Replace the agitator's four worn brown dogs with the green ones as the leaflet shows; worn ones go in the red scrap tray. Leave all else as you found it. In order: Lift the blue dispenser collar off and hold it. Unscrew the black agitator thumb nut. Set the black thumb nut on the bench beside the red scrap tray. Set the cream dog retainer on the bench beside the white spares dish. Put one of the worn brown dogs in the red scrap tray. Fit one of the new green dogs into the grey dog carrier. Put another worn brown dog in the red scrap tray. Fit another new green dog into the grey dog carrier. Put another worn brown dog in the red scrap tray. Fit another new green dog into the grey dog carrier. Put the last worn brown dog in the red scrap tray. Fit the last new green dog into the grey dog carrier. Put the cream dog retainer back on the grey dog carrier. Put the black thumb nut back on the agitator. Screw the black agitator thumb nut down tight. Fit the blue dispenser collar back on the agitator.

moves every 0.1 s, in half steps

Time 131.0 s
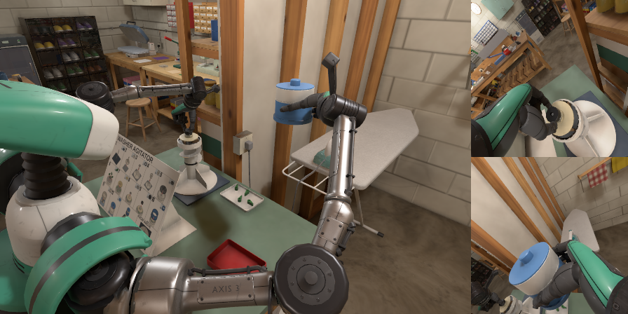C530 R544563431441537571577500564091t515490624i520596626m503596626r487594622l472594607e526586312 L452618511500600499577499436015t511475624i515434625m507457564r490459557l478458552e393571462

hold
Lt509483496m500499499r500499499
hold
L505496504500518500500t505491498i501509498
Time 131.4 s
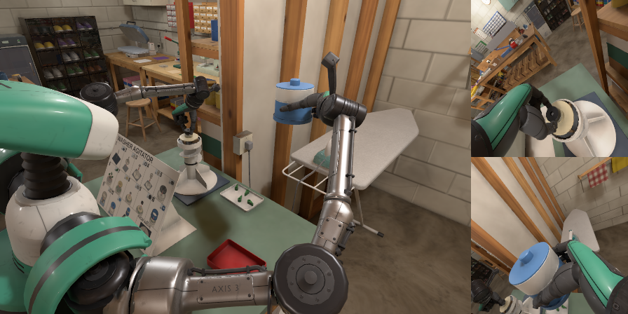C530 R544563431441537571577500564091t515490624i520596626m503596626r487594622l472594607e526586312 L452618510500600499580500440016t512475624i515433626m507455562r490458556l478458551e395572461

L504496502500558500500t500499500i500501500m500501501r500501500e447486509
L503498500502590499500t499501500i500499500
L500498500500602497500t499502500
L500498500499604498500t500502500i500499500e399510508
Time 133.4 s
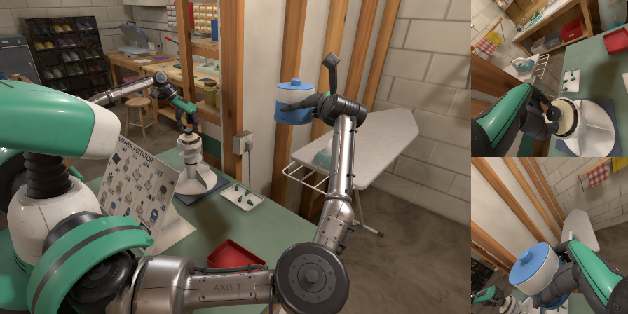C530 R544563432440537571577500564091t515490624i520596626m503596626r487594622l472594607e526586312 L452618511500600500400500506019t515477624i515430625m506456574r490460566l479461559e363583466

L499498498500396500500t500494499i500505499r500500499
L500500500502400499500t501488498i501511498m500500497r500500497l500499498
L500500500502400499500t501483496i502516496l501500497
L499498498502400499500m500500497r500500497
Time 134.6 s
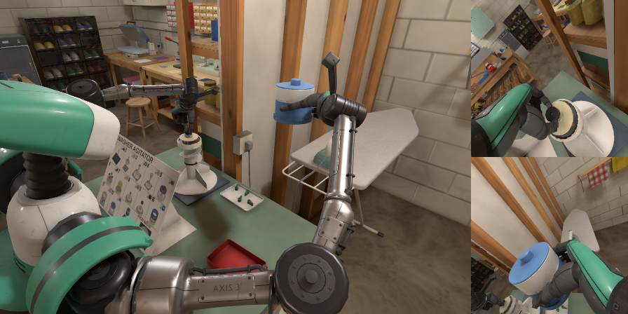C530 R544563432441537571577500564091t516490624i520596626m503596626r487593622l472594607e526586312 L452618511501600500561499421015t514474624i516432625m506456565r490459558l479460552e386569462

L500498497500482503500t501496499i500504499m500500501r500500501
L499498498498560501500t500501500i500499500r500501501l500501501
L497498500500596500500t500502500e407496512
L497498500500602500500t500503500i501499500
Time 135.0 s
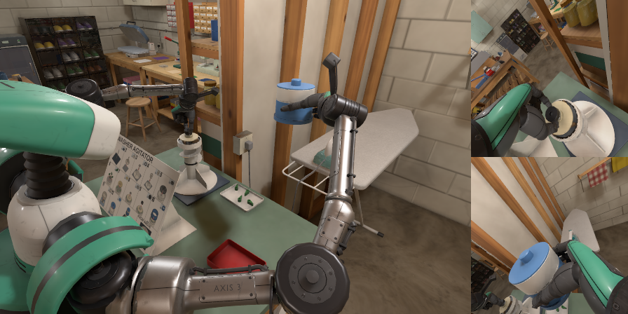C530 R545563432440537571577500564091t516490624i520596626m503596626r487593622l472594607e526586312 L452618511500600500541500409018t515476624i515430625m506456566r490460558l479461553e380569463

L497500500498602501500t500502500i501498500
L500500500498604501500t500503500e407524502
L498500501500604500500m500500501r500500501
L498498501499602498500i499499500m500500504r500500503l500500503
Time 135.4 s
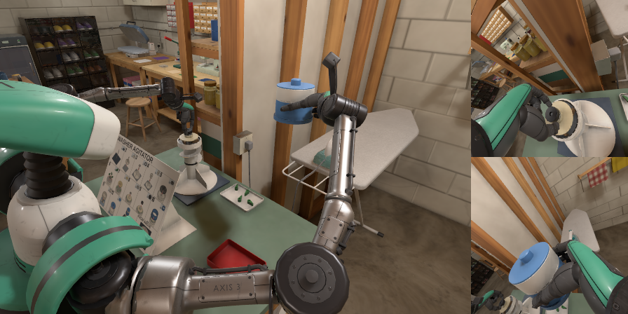C530 R545563432441537571577500564091t516490624i520596626m503596626r487593622l472594607e526586312 L452617511499600500465500406022t515479624i516428625m506456566r490460559l478461553e361574464

Rt500534504 L497500500497600500500m500500506
L498500501497600500500i499499500m500500506l501501503
L500500503499600498500m500500504r500500502l501500502e495520504
L501500504499600498500r500500502
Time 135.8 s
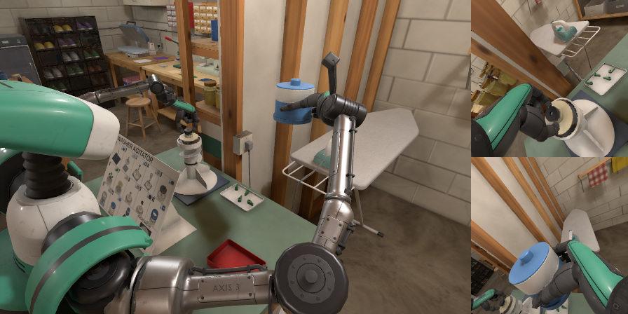C530 R544563432441537571577500564091t516490624i520596626m503596626r487593622l472594607e526586312 L452618511499600500411499455023t515479624i515427625m506457572r491460562l479462557e356580464

L501498502499600498500m500500502r500500502l500500502
L501500502497602500500t501499500i500502500r500500503l500500503
L501500502497604500500t501496500i500505500e594504512
L504500499497602500500t500496500
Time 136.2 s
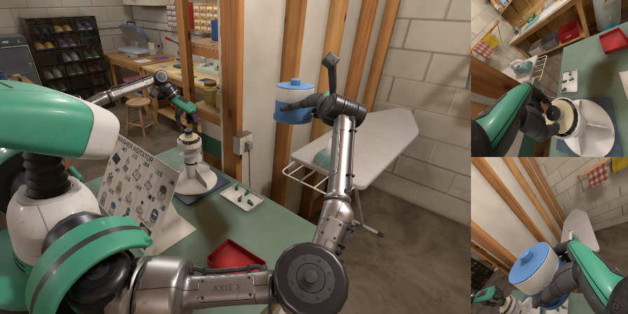C530 R544563432441537571577500564091t516490624i520596626m503596626r487593622l472594607e526586312 L452618512499600501404499529021t515479624i515428626m506457574r491460565l479461559e369582467

L503498498497568500500t500496500i500502500
Rt499534504i500479502 L501500494497528500500t500497501i500499500
L498498497t500497500i500505499l500500499
Lt500490498i501511498m500500497r500499498l500500498
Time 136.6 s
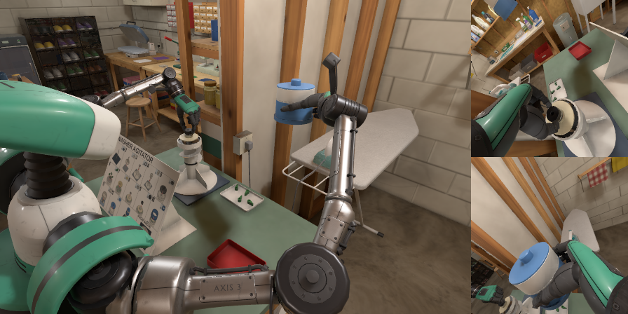C530 R545563432441537571577500564091t515490624i520596626m503596626r487593622l472594607e526586312 L452617511501600500418501557018t515476625i515430626m506457574r491460566l479461560e381583467

Lt501485496i502517496r500500497l501500497
L502500499500494500500m500500497
L499500498501462502500t502484496i502517496m500500497r500500497l501499497
L494500499501424502500t502483496i502515496m500500497r500500497e401494501
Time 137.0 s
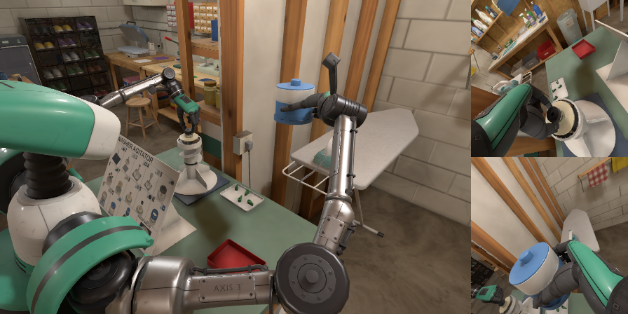C530 R545563432440537571577501564091t515490624i520596626m503596626r487593622l472594607e526586312 L453618511500600500412500547016t514476624i516434625m506457571r491460563l479461557e376583467

L494500499500404500500m500500497l500500498
L494500499502398499500m500500497r499500497l500500498
L496500498502398499500e431490484
L498500497502400499500i502516495m500500497r500499497l500499498
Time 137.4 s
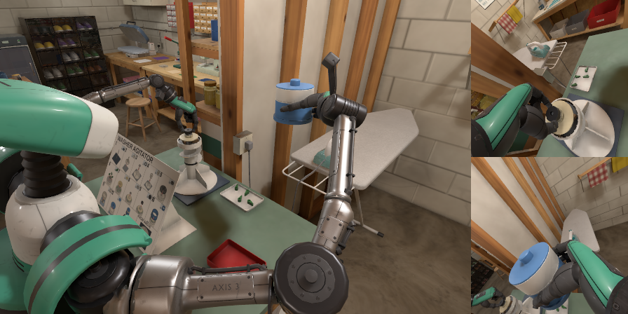C530 R544563432441537571577500564091t515490624i520596626m503596626r487593622l472594607e526586312 L452617511499600500403499475015t513475624i516432626m507456567r490460559l479461554e358581465

L498500497502400499500
L499500498502400499500t505485496i502517495m500500497r500499498l500499498e502470493
L499498498500400500500
L500498497500398500500
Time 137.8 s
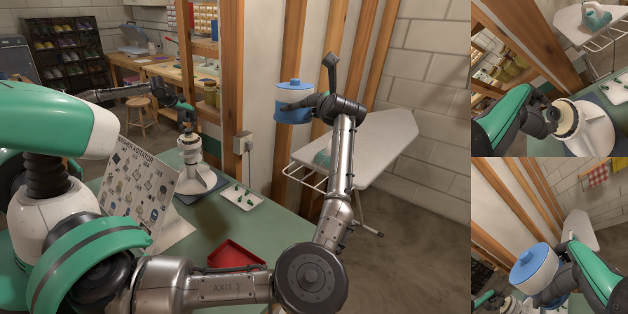C530 R544563432441537571577500564091t515490624i520596626m504596626r487593622l472594607e526586312 L452617511501600499445499417015t514474624i515432625m507456564r490459557l479459552e357576463

L500500497501396502500m500499499r500499499l500499499
L500498497501394502500e583462498
L502498496501394502500
L503498498501396502500m500499500r499498499
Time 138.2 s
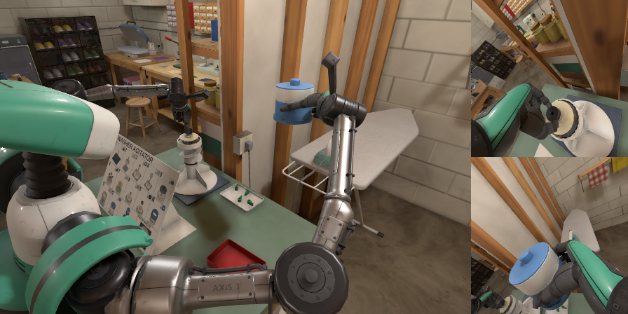C530 R544563432441537571577500564091t515490624i520596626m503596626r487593622l472594607e526586312 L452617510501600499520499402016t514475624i515432625m507456563r490458556l478458551e373569463

L503498498500396503500e609490486
L503498498500396503500t504485496i502516496
L503498498500450503500t502493499i501508499r500501500
L502498499501534502500t500501500i500499500m500501500
